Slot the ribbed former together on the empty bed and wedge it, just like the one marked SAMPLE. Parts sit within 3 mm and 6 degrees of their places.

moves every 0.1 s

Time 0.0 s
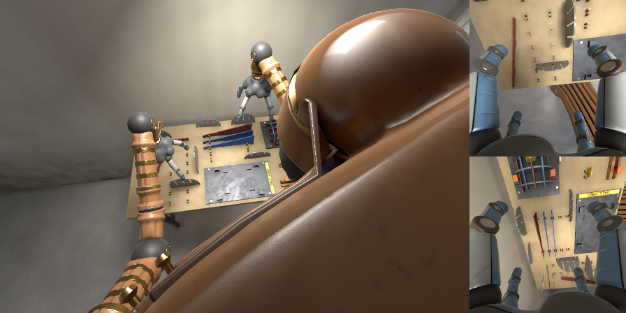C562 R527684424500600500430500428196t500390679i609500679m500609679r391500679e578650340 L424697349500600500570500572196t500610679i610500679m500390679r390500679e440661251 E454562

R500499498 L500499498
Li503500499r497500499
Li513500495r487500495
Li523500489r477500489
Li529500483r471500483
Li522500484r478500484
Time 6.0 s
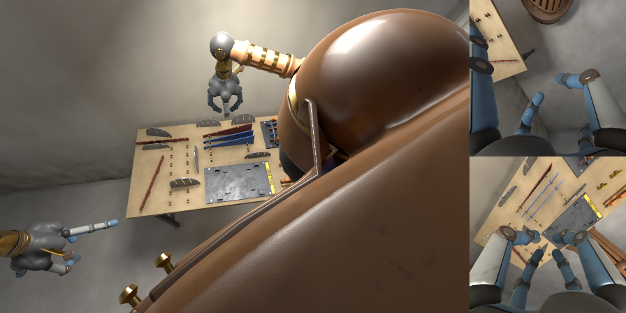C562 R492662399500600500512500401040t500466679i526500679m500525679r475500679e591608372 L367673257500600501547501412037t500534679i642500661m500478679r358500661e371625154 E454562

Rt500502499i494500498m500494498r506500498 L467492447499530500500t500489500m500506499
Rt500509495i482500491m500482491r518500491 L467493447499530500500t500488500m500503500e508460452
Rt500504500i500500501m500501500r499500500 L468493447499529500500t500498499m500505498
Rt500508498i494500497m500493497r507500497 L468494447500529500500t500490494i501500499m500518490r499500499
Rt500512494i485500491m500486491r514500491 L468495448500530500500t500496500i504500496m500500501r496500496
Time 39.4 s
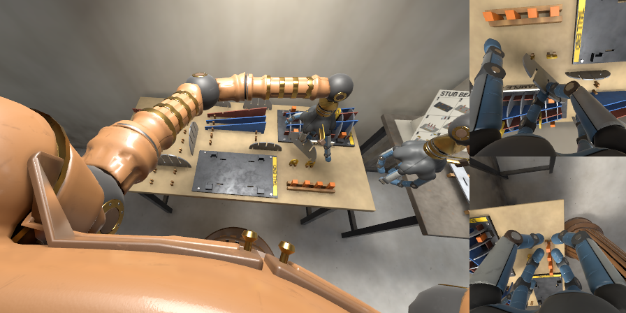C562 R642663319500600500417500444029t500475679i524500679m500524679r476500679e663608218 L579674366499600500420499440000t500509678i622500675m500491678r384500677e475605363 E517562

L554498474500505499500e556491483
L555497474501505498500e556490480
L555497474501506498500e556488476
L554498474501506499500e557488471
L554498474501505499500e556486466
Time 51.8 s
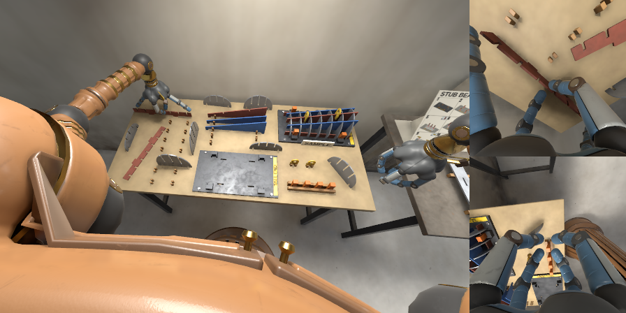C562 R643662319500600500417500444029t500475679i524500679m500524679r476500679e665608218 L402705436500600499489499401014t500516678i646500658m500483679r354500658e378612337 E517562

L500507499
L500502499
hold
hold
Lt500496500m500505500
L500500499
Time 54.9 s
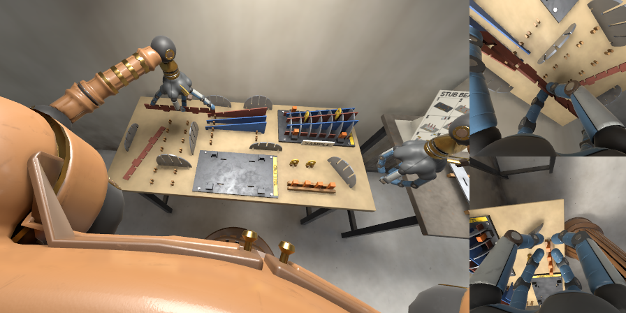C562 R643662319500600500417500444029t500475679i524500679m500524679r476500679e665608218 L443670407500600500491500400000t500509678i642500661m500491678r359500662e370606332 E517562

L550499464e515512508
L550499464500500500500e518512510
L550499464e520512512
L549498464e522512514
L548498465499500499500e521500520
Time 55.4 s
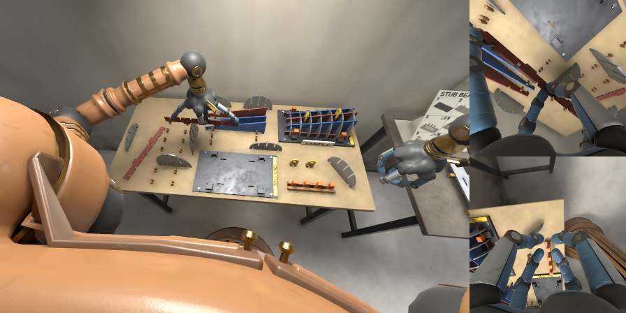C562 R643662319500600500417500444029t500475679i524500679m500524679r476500679e664608218 L468671390500600501491501400000t500509678i642500661m500491678r359500662e379613336 E517562

L549499465e522492524
L549498465e527498523
L548498464e533505521
L548500464500499500500e533494526
L546505466e534493525
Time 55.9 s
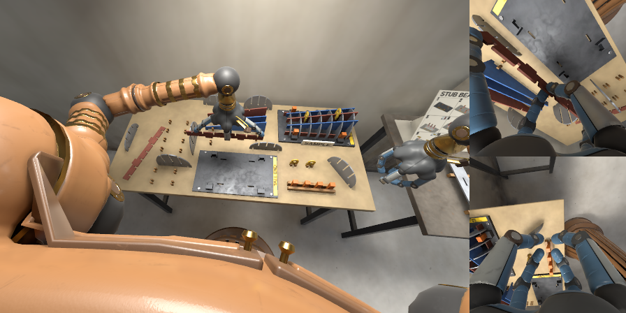C562 R643662319500600500417500444029t500475679i524500679m500524679r476500679e664608218 L497671369499600501493501400000t500509678i642500661m500491678r359500662e393611349 E517562

L541512469e535505517
L530524477e527517505
L518535486e517520497
L508540493e508519492
L501540497500500499500e502517490
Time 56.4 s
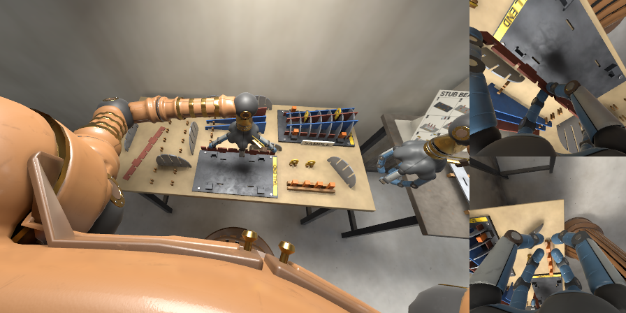C562 R643663319500600500417500444029t500475679i524500679m500524679r476500679e664608218 L510689360500600500492500400000t500509678i642500661m500491678r359500662e406619352 E517562

L498535499e500513491
L498528500e500510493
L498518500e501507496
L498509500e501504498
Le501501500
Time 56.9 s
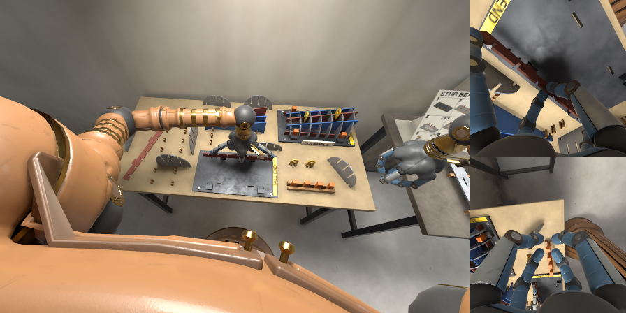C562 R643663319500600500417500444029t500475679i524500679m500524679r476500679e664608218 L510700360500600500493500400000t500509678i642500661m500491678r359500662e406624348 E517562

L499499499
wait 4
L498498500
L497498500
hold
hold
hold
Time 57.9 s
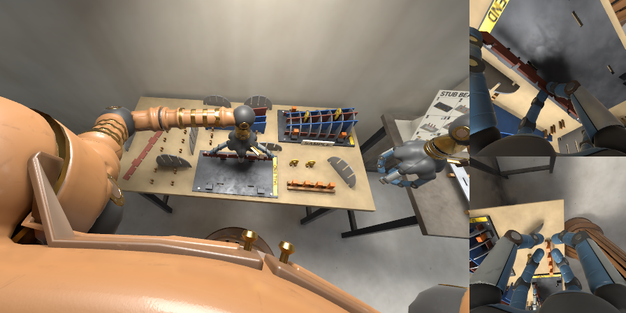C562 R643662319500600500417500444029t500475679i524500679m500524679r476500679e664608218 L509701360500600500493500400000t500509678i642500661m500491678r359500662e405624348 E517562

L499500499
L499502499501501501500
L498503499502501501500
L498503499
L499503499
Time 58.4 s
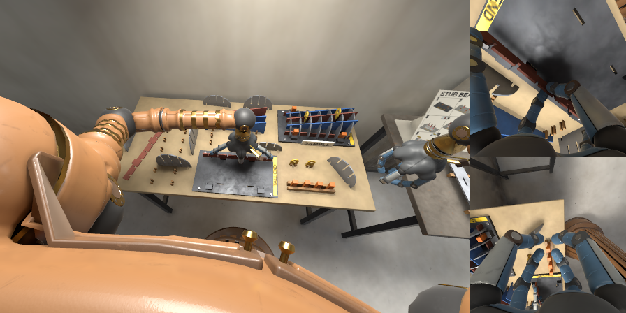C562 R643662319500600500417500444029t500475679i524500679m500524679r476500679e664608218 L509703360500600502492502400000t500509678i642500661m500491678r359500662e406624348 E517562

L499504499
L499504499
L498504499
L498504500
L499504500
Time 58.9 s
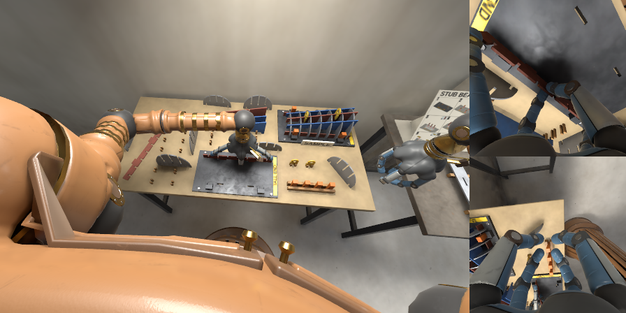C562 R643663319500600500417500444029t500475679i524500679m500524679r476500679e664608218 L509705360500600502492502400000t500509678i642500661m501491678r359500662e406625347 E517562

L498504499
L498504499
L498504500
L498504499500500499500
L498504499
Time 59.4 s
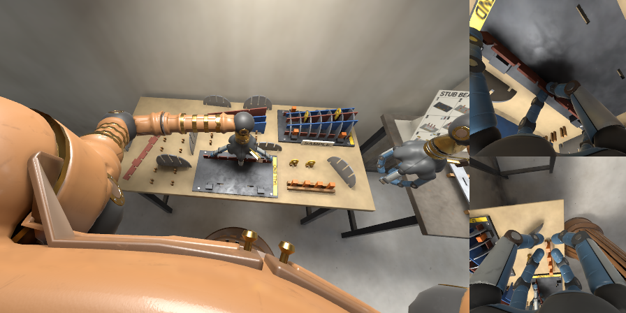C562 R643663319500600500417500444029t500475679i524500679m500524679r476500679e664608218 L509708361500600502492502400000t500509678i642500661m500491678r358500661e406627346 E517562

L499498500500500500500
hold
hold
hold
hold
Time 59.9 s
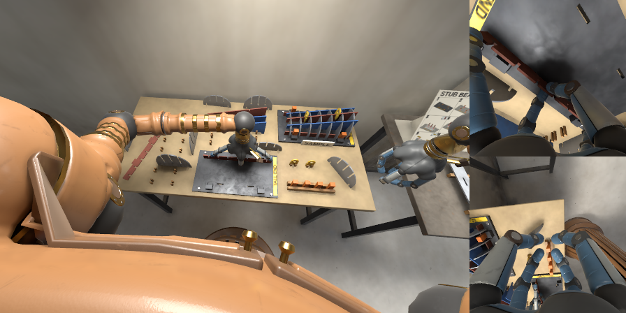C562 R643662319500600500417500444029t500475679i524500679m500524679r476500679e664608218 L509707360500600502492502400000t500509678i641500661m500491678r359500661e406626346 E517562

Rr499500500
Rt500490504i515500505m500511504r484500505
Rt500464508i546500509m500537508r454500509
Rt500445507i588500498m500565505r413500498
Rt500435497i600500477m500570496r401500477
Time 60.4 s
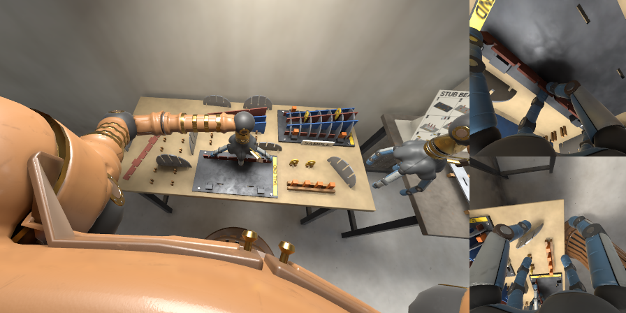C562 R643662319500600500417500444125t500429688i591500686m500573687r410500686e664608218 L509707360500600502492502400000t500509678i641500661m500491678r359500661e406626346 E517562

Rt500451492i572500472m500550492r428500472
Rt500472492i535500478r464500478
Ri513500490r486500489
Ri505500496r495500496
Ri503500497r495500496
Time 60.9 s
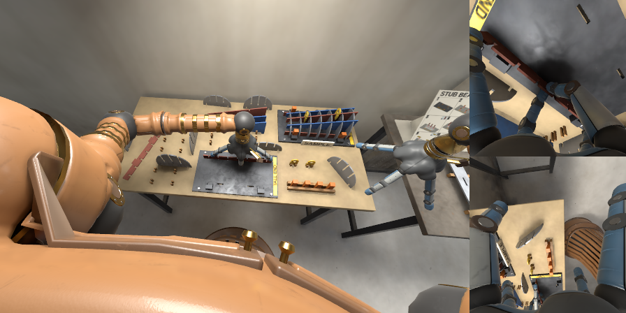C562 R643662319500600500417500444196t500390679i643500661m500609679r356500659e664608218 L509707360500600502492502400000t500509678i641500661m500491678r359500661e406626346 E517562

Ri504500496
Rt500506500m500498499r499500499 L499500499t500478485i495500504m500533475r505500504
Rt500511500m500493499 Lt500491495i498500502m500513492r502500502
Rt500512500m500489500 L499499499t500501500i499500500m500499500r501500500
Rt500510500m500488500 L499499499i499500500r501500500
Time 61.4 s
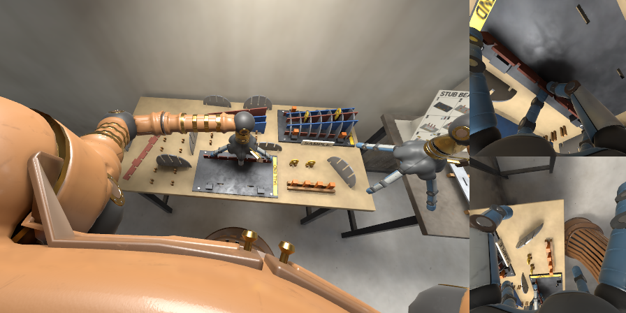C562 R643662319500600500417500444182t500400679i646500658m500602679r355500659e664608218 L509707361500600502492502400001t500510678i642500661m500490679r358500661e406627346 E517562

Rt500507500m500488500 L499498499t500502499m500499499
Rt500505500m500489500 L498491499t500502499m500499499r501500501
Rt500505500m500488500 L498482500t500505500i501500500m500495499r499500500
Rt500506500m500488500 L499473500t500506501i502500499m500493500r497500498
Rt500507500m500488500 L498465499t500504501i502500499r497500497e500486510
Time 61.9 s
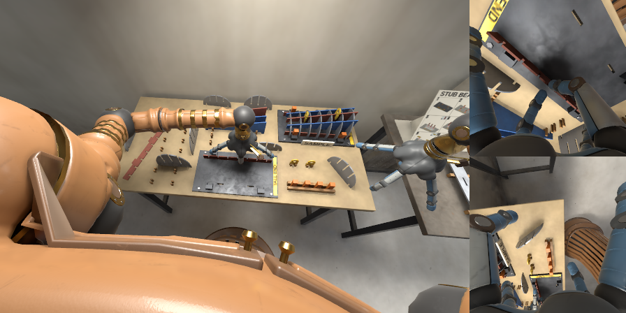C562 R643662319500600500417500444149t500412679i646500657m500581679r355500659e664608218 L509698360500600502492502400014t500517678i643500660m500484678r357500660e405624347 E517562

Rt500508500m500488500 L493457500500503500500i503500498m500497501r497500498e494479512
Rt500508500m500488500 L484453502500507500500t500501500e485475509
Rt500508500m500488500 L465468506499515501500e469472501
Rt500508500m500488500 L446487509499523501500e453471489
Rt500508500m500488500 L436498510499527500500e444469480
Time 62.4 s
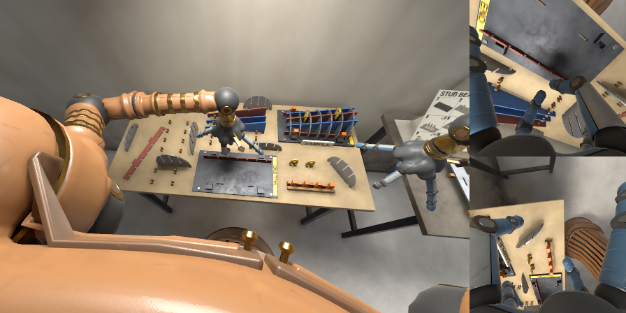C562 R643663319499600500417500444118t500425679i646500657m500563679r355500659e664609218 L491682363501600502465502406017t500518678i646500658m500482679r354500658e391611348 E517562

Rt500508500m500488500 L435500510499527500500e447467477
Rt500511500m500488500 L436500510499527501500r500500499e452466476
Rt500512500m500488500 L437499510499527501500e456465474
Rt500512500m500488500 L437499510499527501500r499500499
Rt500512500m500488500 L437499509500527501500
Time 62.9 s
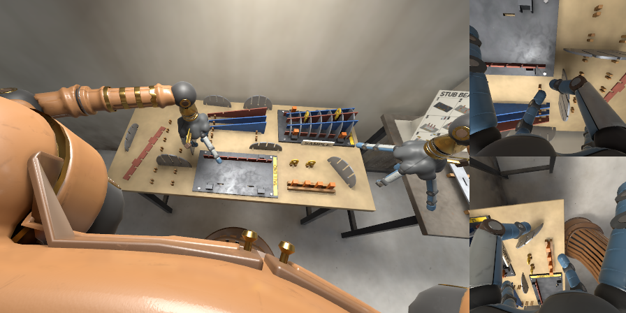C562 R643662319500600500417500444082t500443679i646500657m500544679r355500659e664608218 L457682369501600501423501437017t500518678i645500658m500482679r354500657e364592332 E517562

Rt500512500m500487500 L437500509500527501500
Rt500512500m500487500 L438500510500527501500e472467471
Rt500512500m500487500 L438499510500527501500e477468473
Rt500512500m500487500 L437499510499527500500e480470473
Rt500513500m500487500 L437499509499527500500e483472474
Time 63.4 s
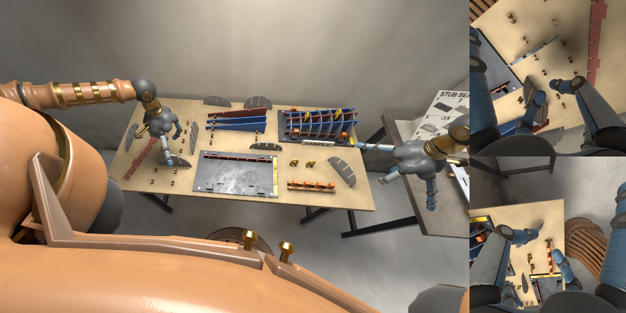C562 R643662319500600500417500444043t500463679i646500657m500525680r355500659e665609218 L423683375501600500401501484017t500518678i645500658m500482679r354500657e349575315 E517562

Rt500513500m500493499 L438499509500527501500
Rt500513500m500494499 L438499510501527501500
Rt500513499m500496499 L439500510500527500500
Rt500503499m500494498r499500499 L446509508500524500500
Rt500509494i495500504m500482491r501500501 L457520506500519501500e498505494
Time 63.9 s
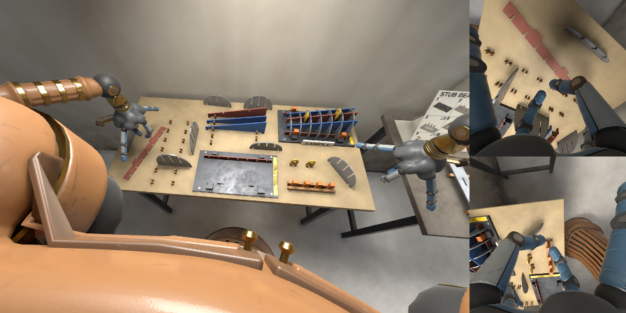C562 R643662320500600500417500444016t500479678i646500658m500515678r356500659e665609219 L391686380501600499405501532017t500518678i645500658m500482679r354500657e342566302 E517562

Rt500504500i501500500m500500501r498500498 L475528503500511501500e501513501
Rt500506498i499500502m500494496r499500499 L492529501501504501500e503517505
Rt500512494i494500505m500485490r503500502 L500522499e503515505
Rt500499502i501500499m500506503r498500498 L502512498e502507504
Rt500500501i501500499m500501501r498500498 Le502504504
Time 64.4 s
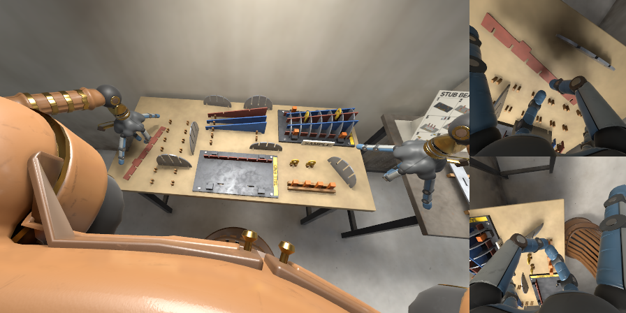C562 R643662319500600500417500444000t500488675i639500664m500505673r361500663e665608218 L387697381500600500408500538017t500518678i645500658m500482679r354500657e343572303 E517562

Rt500495504i503500497m500512506r497500497 L501500499
Ri505500496r495500496
Rr494500494
L500499499
Ri505500496
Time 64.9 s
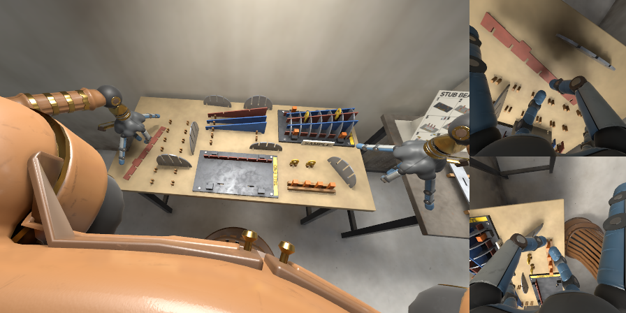C562 R643662319500600500417500444014t500483679i643500660m500517679r359500662e665608218 L387697381500600500408500538017t500518678i645500658m500482679r354500657e343573303 E517562

Rr497500497
Ri502500498r497500497 L501499498
Rr497500497
Rr494500494 L501499499
hold
hold
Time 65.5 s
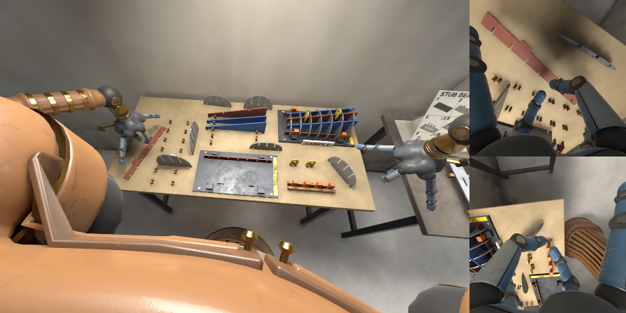C562 R643662319500600500417500444014t500483679i646500657m500517679r360500663e665608218 L387697381500600500408500538017t500518678i645500658m500482679r354500657e343573303 E517562

L500508499
L500517499
L501524499
L501526499500501499500
L501522499
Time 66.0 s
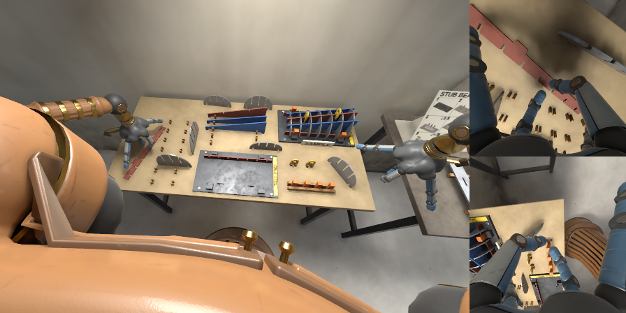C562 R643662319500600500417500444014t500483679i646500657m500517679r360500663e665608218 L388708381501600499408501539017t500518678i645500658m500482679r354500657e345580304 E517562

L500515499501500500500
L500507499
hold
hold
hold
L500500499
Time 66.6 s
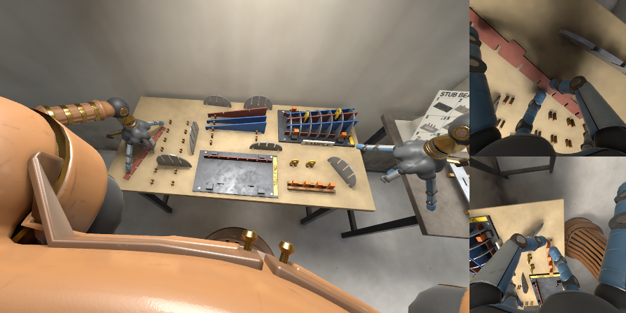C562 R643662319500600500417500444014t500483679i646500657m500517679r360500663e665608218 L388711381501600500408500539017t500518678i645500658m500482679r354500657e345583304 E517562

hold
L500501499
L500501499
hold
L500500499t500500501
L500501499
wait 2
Lt500498500m500503500
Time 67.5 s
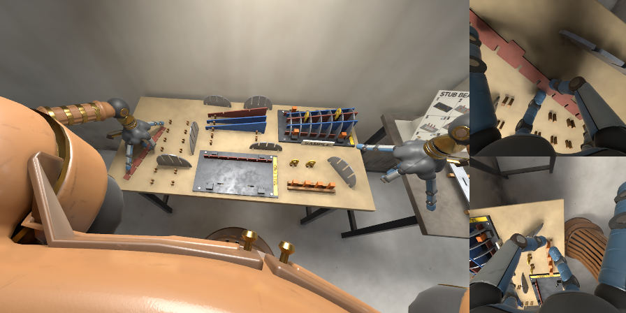C562 R643662320500600500417500444014t500483679i646500657m500517679r360500663e665608219 L387712381500600500408500539016t500517679i645500658m500482679r354500657e345584305 E517562

Lt500495500m500505500
Lm500506500
L500501499t500495500m500507499
Lt500500499m500508498
L500502499m500508499
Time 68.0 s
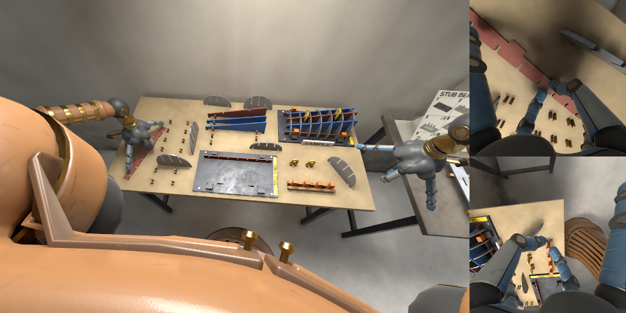C562 R643662320500600500417500444014t500483679i646500657m500517679r360500663e665609219 L388711381501600500408500539010t500516680i645500658m501486680r354500657e345584305 E517562

L500502499t500491496i499500501m500511494r501500501
Lt500479489i494500505m499526482r506500505
L499501499t500469480i492500506m499538468r508500506
Lt500468477i492500506m499543464r508500506
Li492500506r508500506
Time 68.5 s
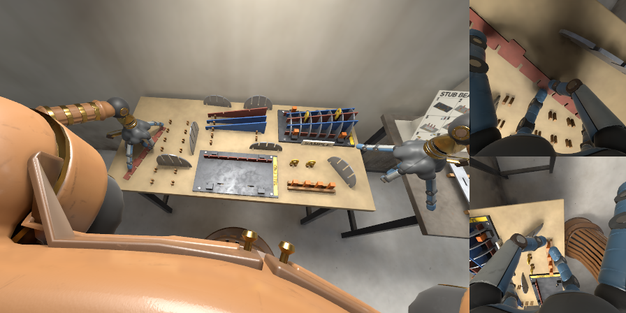C562 R643662320500600500417500444014t500483679i646500657m500517679r360500663e665608219 L388711381501600500408500539010t500515680i637500664m501486681r362500664e345584304 E517562

L500502499i492500505r508500506
Li492500505r508500505
L500501499i492500505r508500505
Li492500505r508500505
Li492500505r508500505
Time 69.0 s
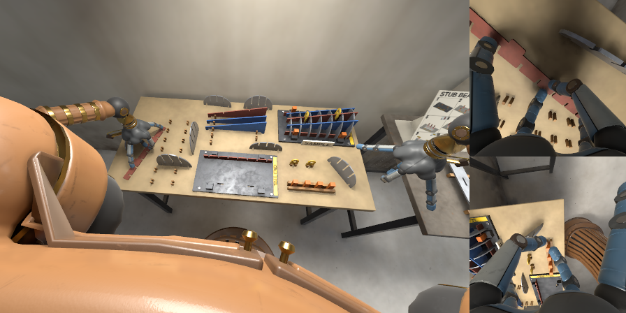C562 R643662320500600500417500444014t500483679i646500657m500517679r360500663e665608219 L388711381501600500408501539010t500515680i625500673m501486681r375500672e345584305 E517562

Li491500504r508500504
Li493500503r508500504
hold
hold
L499497499
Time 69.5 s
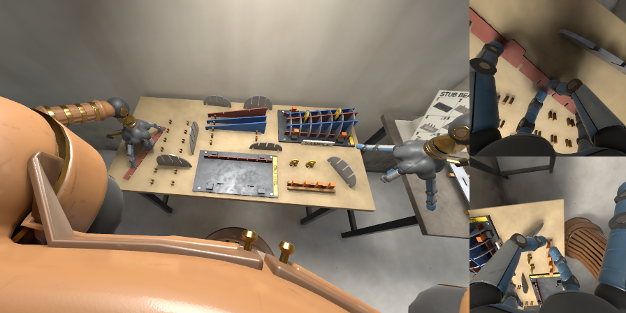C562 R643662320500600500417500444014t500483679i646500657m500517679r360500663e665608219 L388711381501600500408501539010t500515680i617500676m501486681r384500677e345584304 E517562

L499492499500500501500
L500484499
L501479498
L500474498
L500473499
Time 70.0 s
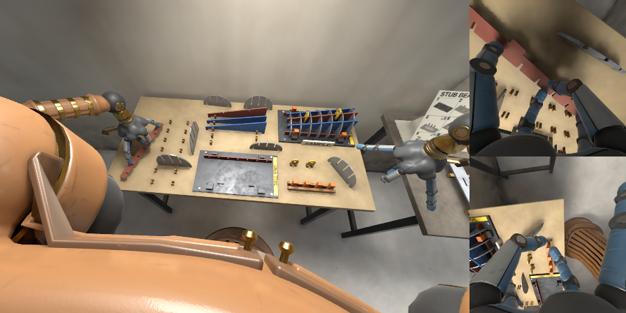C562 R643662319500600500417500444014t500483679i646500657m500517679r360500663e665608218 L387702381500600500408500539010t500515680i617500676m501486681r384500677e344578303 E517562

L500479500
L501487499
L500492499
hold
hold
hold
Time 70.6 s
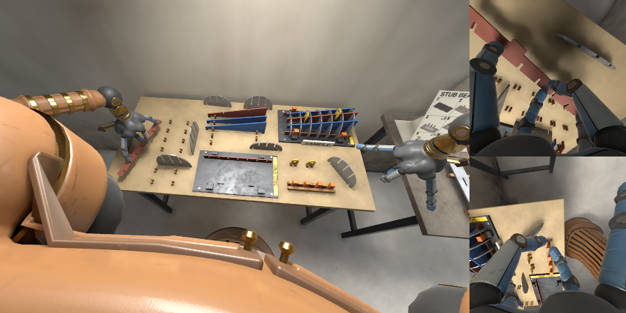C562 R643662319500600500417500444014t500483679i646500657m500517679r360500663e665608218 L388697381500600500408500539010t500515680i617500676m501486681r384500677e343575302 E517562

R492497500500501500500e505490505 L500490499
R482494501500502500500e510478509 L501480499e499486502
R468491503500504500500e513470517 L504467498499500499500e498479500
R454489504500506500500e509480525 L511460497499499496500e497479496
R446486505500507500500e505488533 L528464495498498488500e496492491
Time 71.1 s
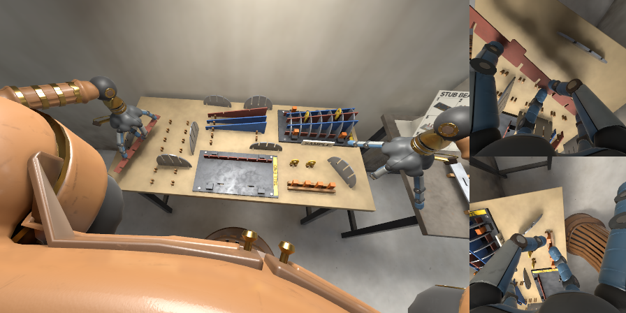C562 R630659321501600500414501449014t500483679i646500657m500517679r360500663e669599225 L390685380502600500407502538010t500515680i617500676m501486681r384500677e342567300 E517562

R442486506500508501500e505483540 L545474492497496481500e497509489
R441486506500508501500e501488545 L554482490496495477500e497522489
R442485506500507501500e499486549 L557485490496496476500e499530488
R442485506500507501500e497482554 L558486490496496475500e501536488
R442486506500507501500e491488557 L558486490496495475500e503540489
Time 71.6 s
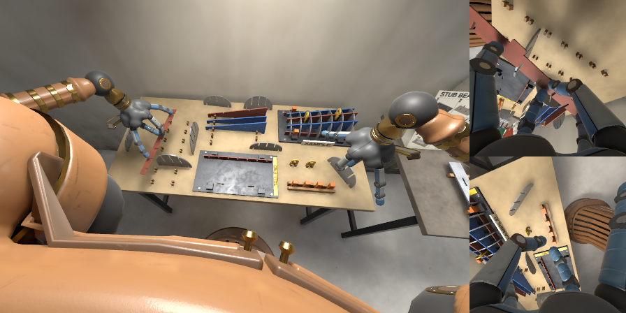C562 R598651325501600500407501463014t500483679i646500657m500517679r360500663e670590250 L419675376542591496414541530010t500515680i617500676m501486681r384500677e341578293 E517562

R442486506500508501500e484499558 L558486489496496475500e506544490
R442485505500508501500e479503559 L559486489495496475500e509547491
R442485505500507501500e474502560 L560487489495496475500e513550493
R442486506500507501500e470501560 L560487490495496475500e516552493
R442486506500507501500e465499558 L559487490494497475500e520554494
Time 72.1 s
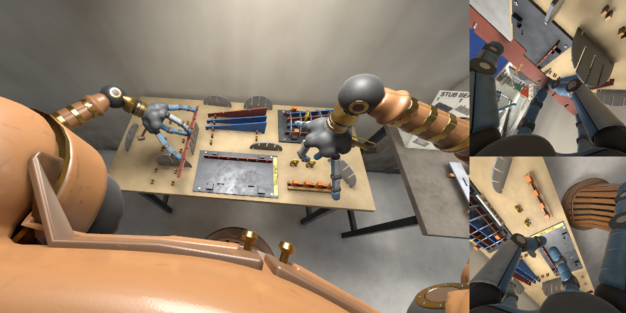C562 R565643328501600500403501477014t500483679i646500657m500517679r360500663e657589284 L452667371578563494439577519010t500515680i617500676m501486681r384500677e346602287 E517562

R443486505500507501500e461498556 L560487489494498475500e525556495
R443486505500508501500e458496554 L561487489494498475500e530557494
R443486505500508501500e454495551 L561488489493498475500e535557494
R442486505500507501500e451494547 L559488489493498476500e539556494
R442486505501507501500e449493543 L557489489494498477500e542553494
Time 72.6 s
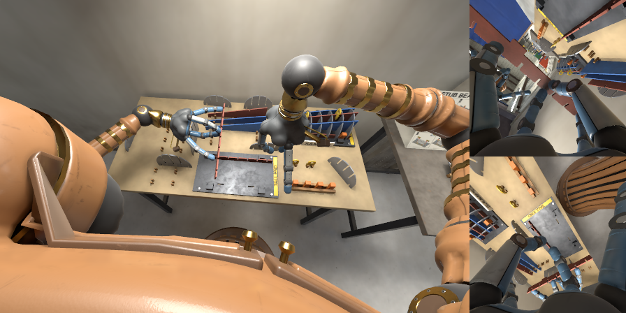C562 R536636332501600500400501490014t500483679i646500657m500517679r360500663e633586313 L482660366596526492475596508010t500515680i617500676m501486680r384500677e362632283 E517562

R443486506501507501500e447491539 L548490490495499481500
R446489507500507501500e449489533 L537492492496499486500
R458504514500505501500e464482523 L523495495497499491500
R474519520501503501500e480489512 L513497496498500495500
R490525521501502502500e493504502 L506499497499500498500
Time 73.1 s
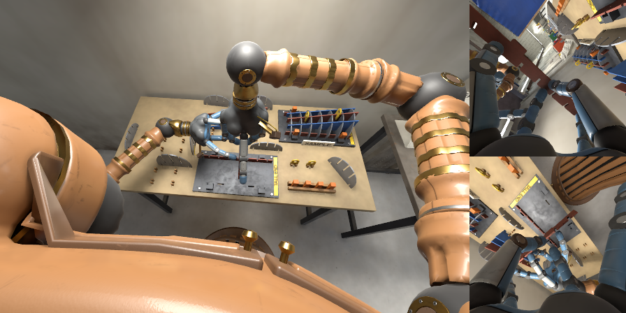C562 R508635339502600499400502503014t500483679i646500657m500517679r360500663e609578329 L503655363600498493502600500010t500515680i617500676m501486680r384500677e376646281 E517562

R500524517
R504517510
R503509504
R501503502501500500500 L500498498500500499500
R501501500
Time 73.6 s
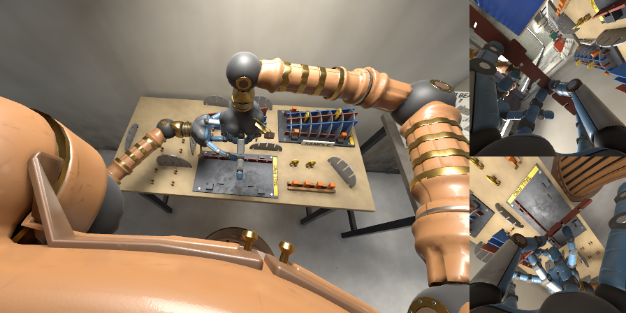C562 R507644345500600500400500504014t500483679i646500657m500517679r360500663e609583329 L503656363600497493503600500010t500515680i617500676m501486680r384500677e376647280 E517562

hold
hold
hold
hold
hold
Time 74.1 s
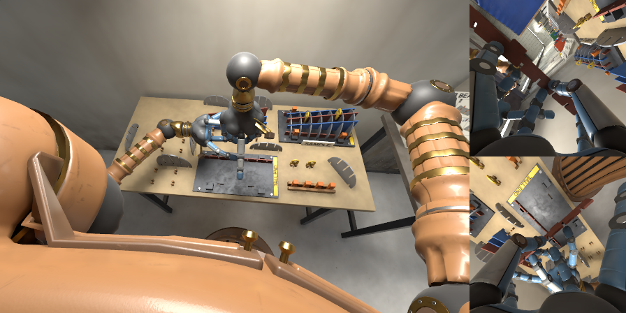C562 R507644345500600500400500503014t500483679i646500657m500517679r360500663e609583328 L503656363600497493503600500010t500515680i617500676m501486680r384500677e377647280 E517562

R501499498 L501499498
hold
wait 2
R501505501
R501511505
R501515509
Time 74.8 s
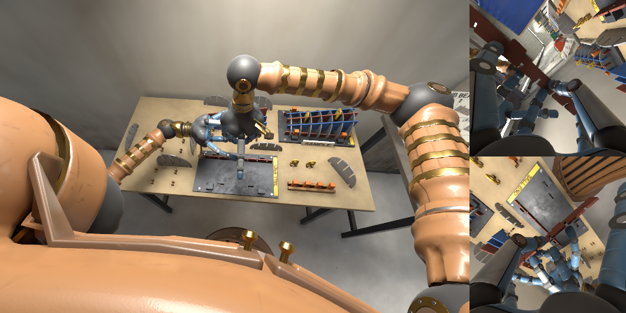C562 R507647347500600500400500503014t500483679i646500657m500517679r360500663e609584328 L503656363600497493503600500010t500515680i617500676m501486680r384500677e377647280 E517562

R501517511501500501500
R501515509
R502510506
hold
R501500499
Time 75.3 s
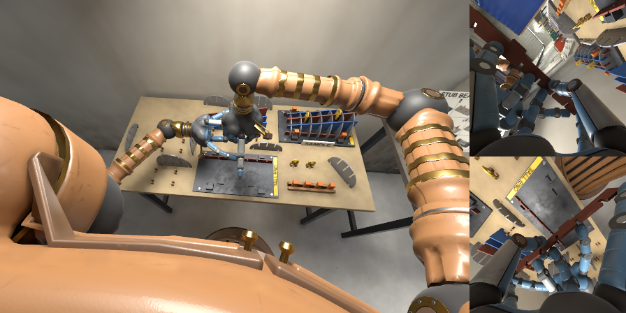C562 R508653351500600500400500504014t500483679i646500657m500517679r360500662e609588327 L503656362600497493503600500010t500515680i617500676m501486680r384500677e376647280 E517562

Rr493500494
Rr493500493
Rt500503500m500497500r494500495
R500500499t500506500m500495500r498500498
Rm500495500
